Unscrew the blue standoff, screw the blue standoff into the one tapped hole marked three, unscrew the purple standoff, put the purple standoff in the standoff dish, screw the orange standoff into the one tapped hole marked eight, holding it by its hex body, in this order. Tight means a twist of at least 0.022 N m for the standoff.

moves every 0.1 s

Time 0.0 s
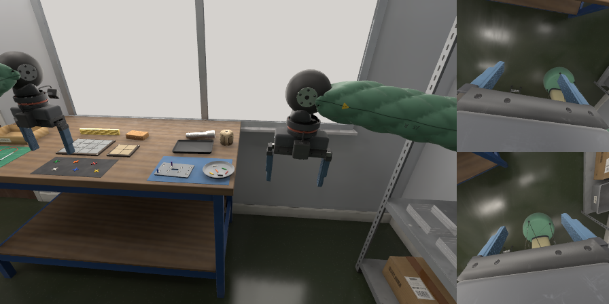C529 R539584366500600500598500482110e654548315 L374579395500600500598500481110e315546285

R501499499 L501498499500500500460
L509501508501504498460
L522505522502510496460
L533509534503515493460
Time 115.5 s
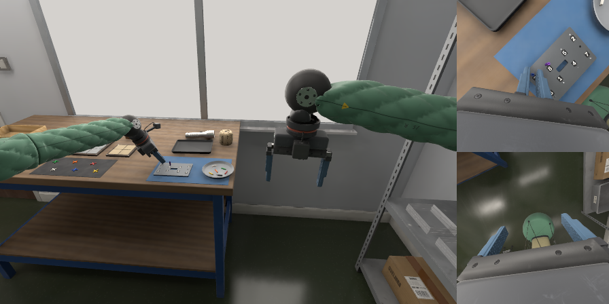C529 R539584366500600500598500482110e653548315 L425634475542587527554500416013e354566343

R500499499 L498498499501464500500e496487497
R500498499 L500497499501465500500
L500497499500466500500
L502497499500466500500e513488511
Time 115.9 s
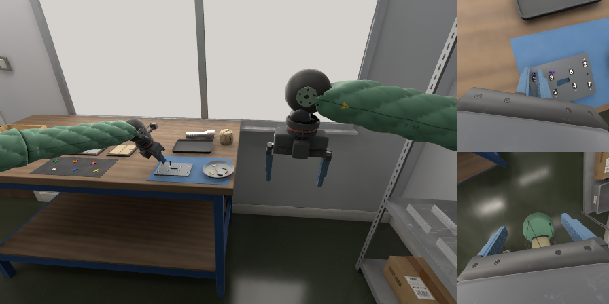C529 R539584366500600500598500482110e653548315 L425634475523587544588500453013e352559341

L501498499500465500500e518484515
L500497499500465500500
L499498499500462500500e525491519
L499499498500460500500
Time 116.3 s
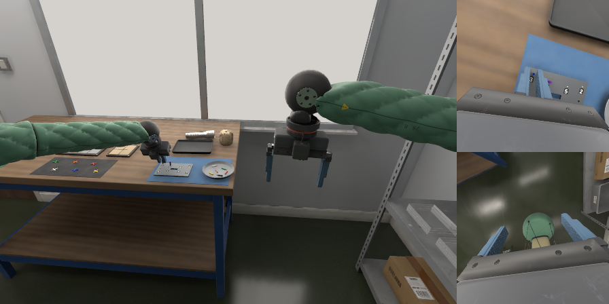C529 R539584366500600500598500482110e653548315 L424634475498587550600500505013e357552345

L500497499500456501500
L500497498500450501500e545501531
L500498498500446500500
L500497497500442500500e558507534
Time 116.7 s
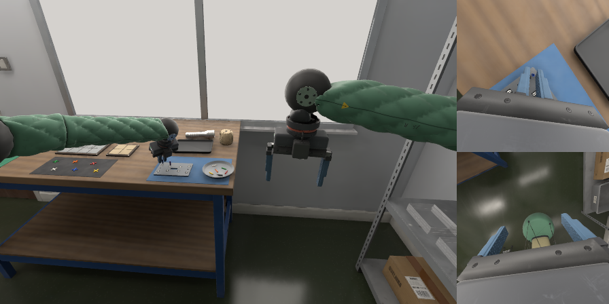C529 R539584366500600500598500482110e653548315 L424634475466587536572500569013e371551355

L500499496500443500500
L502497497500442501500e564518530
L501498496499442500500
L502497497500444500500e565526525
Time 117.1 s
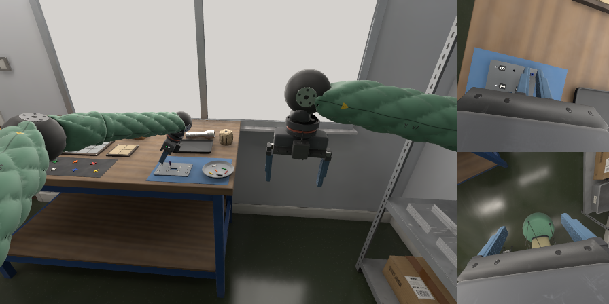C529 R539584365500600500598500482110e652548315 L423634474450587498496500600013e391556365

L501498496500452501487
R500498498 L502498497500474501500
hold
hold
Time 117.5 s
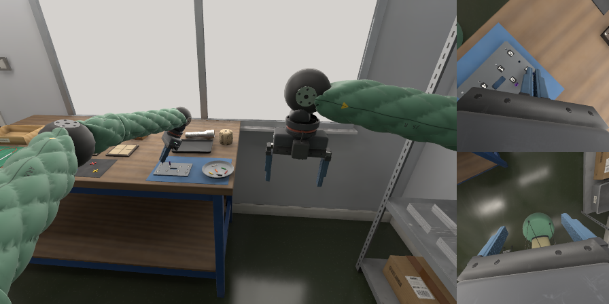C529 R538584365500600500598500482110e652547315 L423634474456586476453500588004e402560369

L500498499500509500500
Re499505502 L500498499500530500500e489494497
L499498500500549500500
L499498499500556499500e462487486
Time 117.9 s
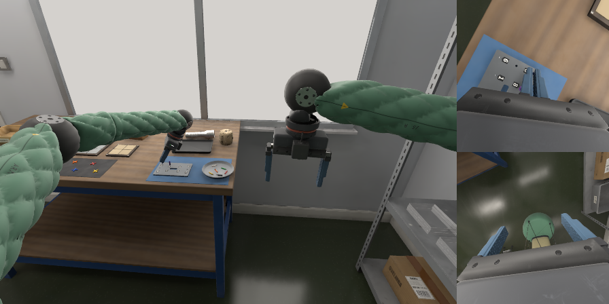C529 R538585365500600500598500482110e652548315 L423634474450586496492500600004e392556365

L500499499499556499500
L501499500499557500500e461495481
L501499500500557500500
L501499500499557500500e461502477
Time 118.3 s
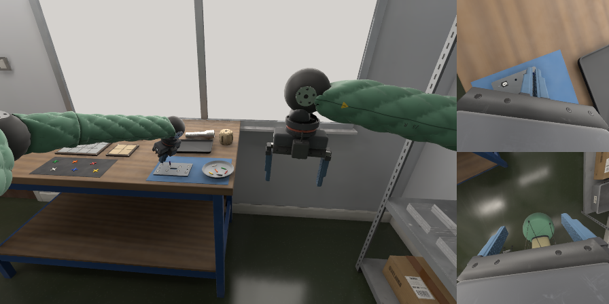C529 R538584365500600500598500482110e652548315 L423633475463586534568500573004e372551356

R501499499 L501499500499554500500
L501499499500549500500e475503484
L501499499500544499500
L501499499500541500500e488506492
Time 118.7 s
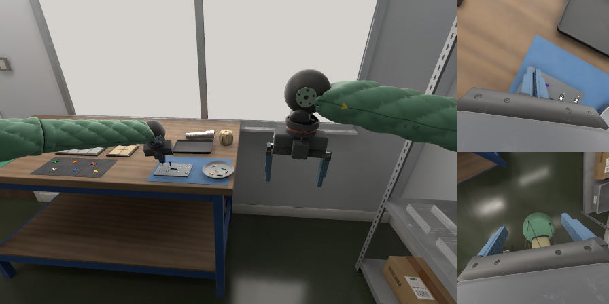C529 R539585366500600500598500482110e653548315 L424634475496587550600500508004e358551346

L501499499500537500500
L500499499500535500500
L500499499500535500500
L500499499500534500500
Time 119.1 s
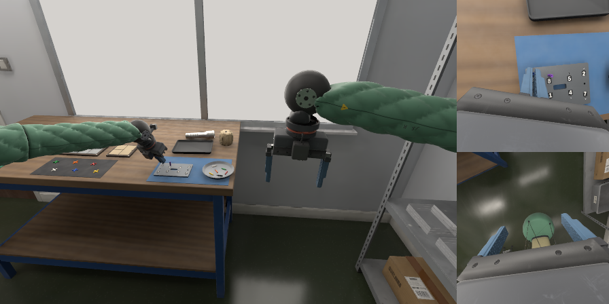C529 R539585366500600500598500482110e653548315 L425634475522587545590500456004e352556342

L501499499500533500500
L501499499501534500500e510535508
L501499499501536500500e516545512
L501499498500539500500e524550515
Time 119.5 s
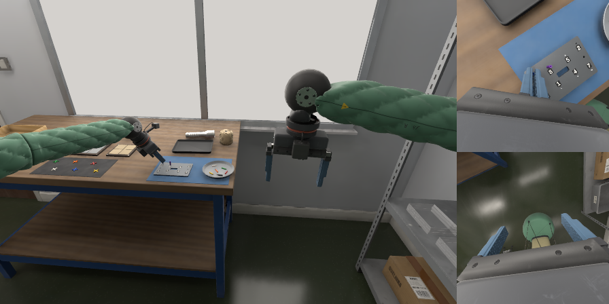C529 R539584366500600500598500482110e653548315 L425633475541586529558500418004e353567342

L501499498500541500500
L501499498500542500500
L501499498500545500500
L501499498501547501500
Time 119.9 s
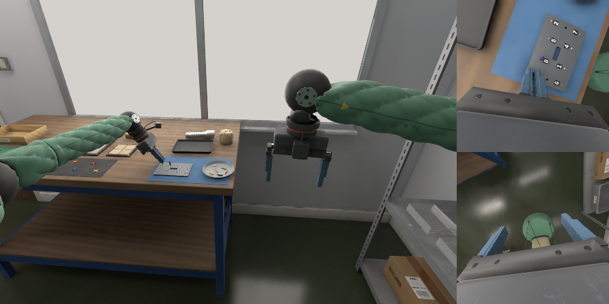C529 R539584366500600500598500482110e653548315 L425634474551586499498500400004e367577351

L501499498501547501500
L501499497500540501500
L501498497500523500500
hold
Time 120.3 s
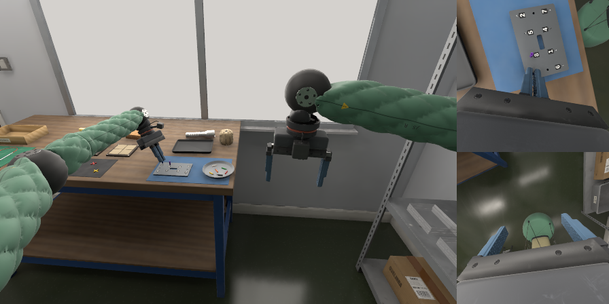C529 R539585365500600500598500481110e652548315 L424634474543586473447500415004e385576362

hold
hold
L502498498500500501510
L502498498500500501509
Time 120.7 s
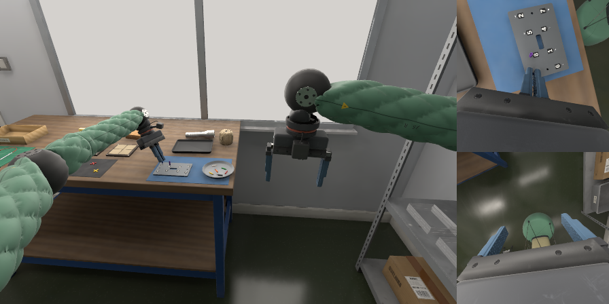C529 R539584365500600500598500482110e653548315 L424634474543586473446500416004e386576362

hold
hold
L501498498500492500500
L501498499500475500500e482503491
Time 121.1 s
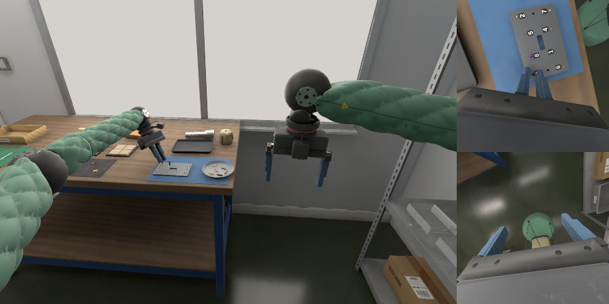C529 R539584365500600500598500482110e652548315 L425634474543586473447500415013e384576361

L499498499500460501500
L499497499501452500500e455501475
L501497500501450500500e460491476
L501496500501454499500e470478482
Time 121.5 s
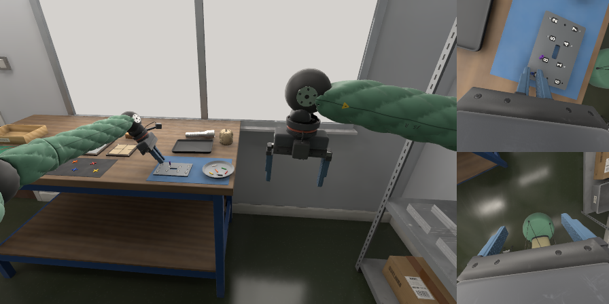C529 R539584365500600500598500482110e653548315 L425634474549587506512500401013e363574349

L502497501500457499500e480475487
R502499500 L500498500500459500500
L500499499500462500500
L499497500501464500500e498487499
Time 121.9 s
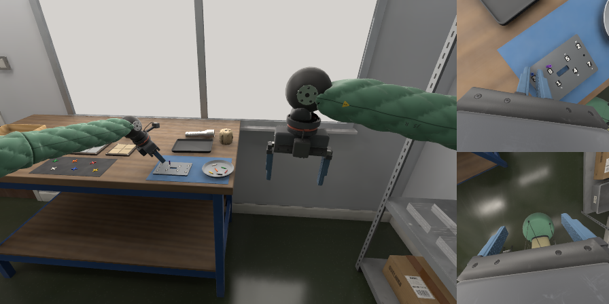C529 R539583366500600500598500482110e653548315 L425633475537587533566500425013e352563342

L499497499501465500500
R501499498 L500496499500466500500
R501499498 L501497499500465500500e513488511
L501498499500466500500e518485515
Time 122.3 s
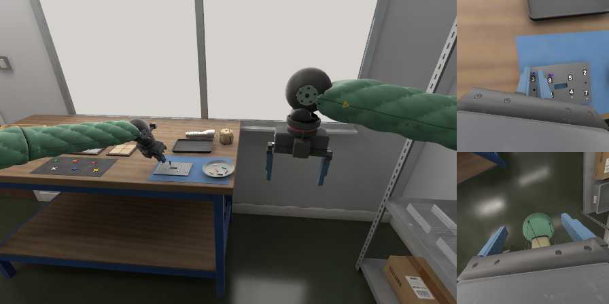C529 R539584366500600500598500482110e653548315 L424634475516587547594500467013e353557342

L500498499500465500500
L499499498500462500500e525492519
L500498498500460500500
L500496499500455501500
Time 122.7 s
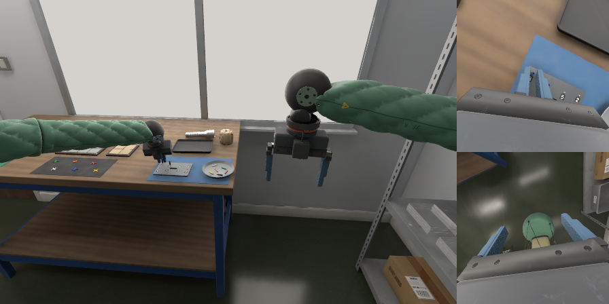C529 R539584366500600500598500482110e653548315 L424634475493587550599500514013e359551347

L499498498500449501500e546501531
L500498498500445500500
L500497498500443500500e558509534
L501498497500442501500
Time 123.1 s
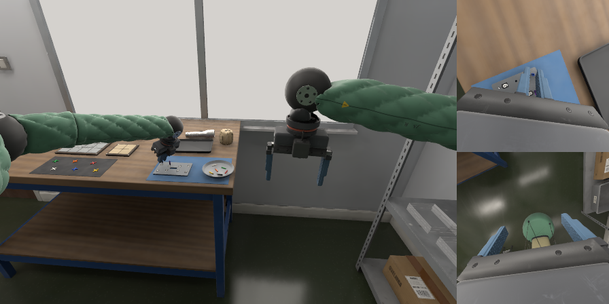C529 R539584366500600500598500482110e652548315 L423634475459587527555500584013e376551358

L501498496500443501500e563518530
L501499495500442500500e564522527
L501497497500442500500e566526524
L502497497500454500487
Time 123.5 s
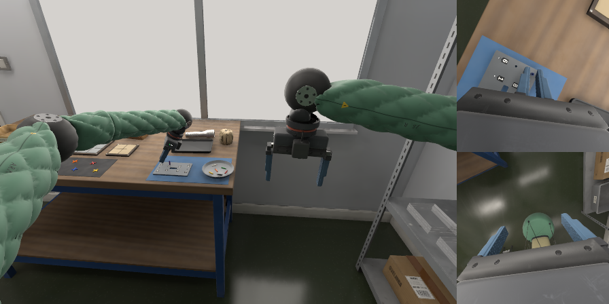C529 R539584365500600500598500482110e652548315 L423633474452587487473500596013e398557367

L502498496500477500500
hold
hold
L500498499500511500500
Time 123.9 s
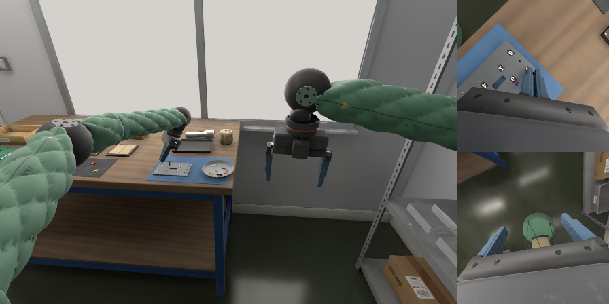C529 R538584365500600500598500482110e652548315 L423633474456587477454500589004e402560369

L500498500500532500500e490496498
L500499500500549501500
L500499500500557500500e463489486
L500499499499557499500
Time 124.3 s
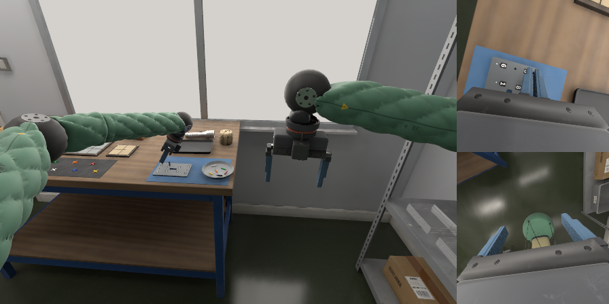C529 R538585365500600500598500482110e652548315 L423634474450586508514499599004e387554363

L500499499499557499500e460494481
L501499500499557500500
L501499500499557500500e462504478
L501499500500555500500e466505479
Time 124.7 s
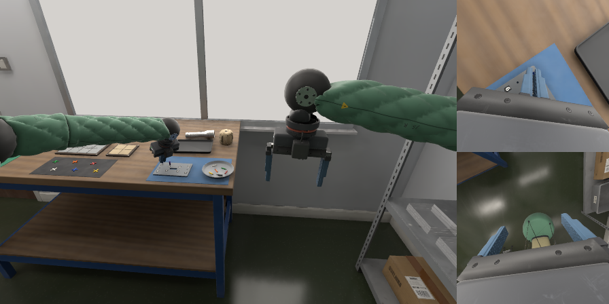C529 R539584366500600500598500482110e652548315 L424634475472587541583500555004e367551352

L500499499500548500500e476502484
L501499499500543500500
L501499499500540500500e489509493
L501499499500538500500
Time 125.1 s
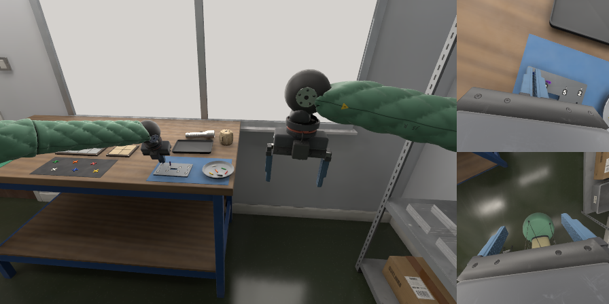C529 R539584366500600500598500482110e653548315 L425634475504587550600500492004e355552344

L500499499500535500500
L500499499500534500500
L500499499500533500500e505517505
Re497503503 L501499499500533500500e508525507
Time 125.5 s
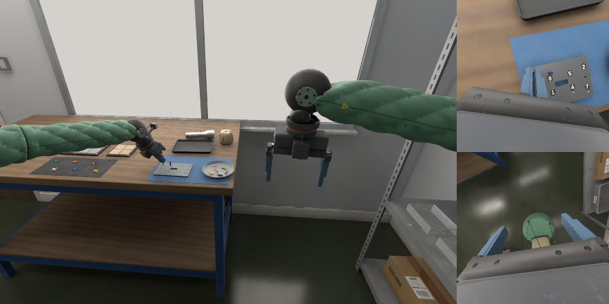C529 R539584366500600500598500482110e653548315 L425634475528587541583499445004e352557341

L501499499501533501500e510538508
L501499499501537500500e517547513
L501499499500539500500e526547517
L501499499500540500500
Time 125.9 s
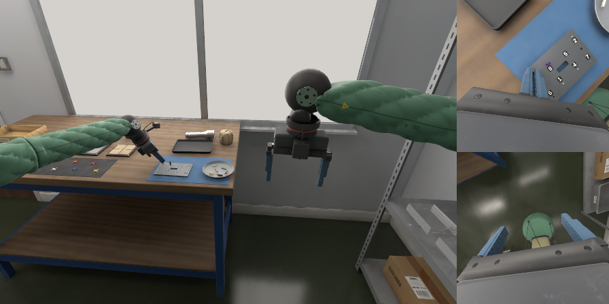C529 R539584366500600500598500482110e653548315 L425634475545587522543500410004e356572344

L501500498500543500500
L501500498500546500500
L501499498500547500500
L501499498501547501500
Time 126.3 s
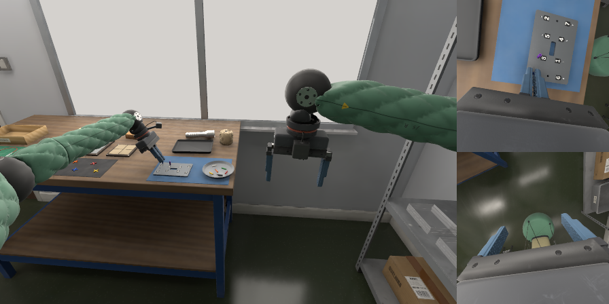C529 R539584366500600500598500482110e653548315 L425634474550586488478500402004e373577355

L501499497501538501500
L501499497501519500500
hold
R499498498 L500499497
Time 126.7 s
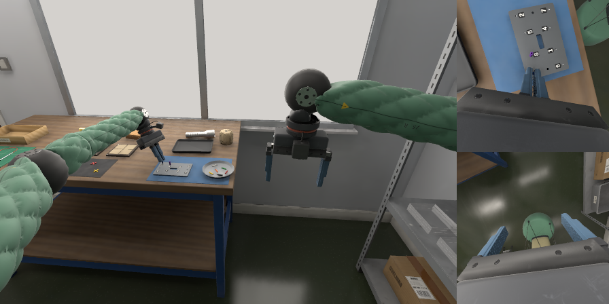C529 R539584365500600500598500482110e652548315 L424634474543586473446501416004e385576361

R501498498 L502499498500500501500
R501499499 L502499498
hold
R501499499 L502499498500499500510
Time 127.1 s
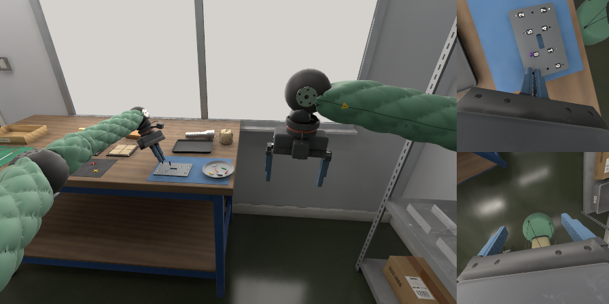C529 R539584365500600500598500482110e653548315 L424634474543586473446501416004e386576362

L502499498500499500509
hold
hold
L500497498500491501500
